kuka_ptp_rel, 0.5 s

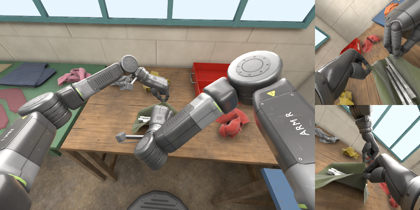R joints 98 -2 -122 119 -152 111 -45, 424 23 928, 54 -7 -84, 83 -11 55, 0, tips 15 40 125, 21 50 126, 5 48 125, -12 47 122, -28 49 110. L joints 73 26 -70 74 109 -62 -55, 526 12 926, -1 -23 -97, 1 97 -23, 0, tips 13 -42 123, 16 -57 124, 7 -45 63, -10 -43 56, -22 -41 51. Torso joints 289. Base. Head 4 46. Camera 95 7 1378, 66 5 -75, 7 -100 0

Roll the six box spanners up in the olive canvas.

R: PTP_REL {A1 0.31, A2 2.79, A3 3.25, A4 -1.12, A5 3.68, A6 -5.70, A7 -3.51}
L: PTP_REL {A1 -4.57, A2 -1.13, A3 4.61, A4 -5.56, A5 4.58, A6 0.86, A7 -8.76}
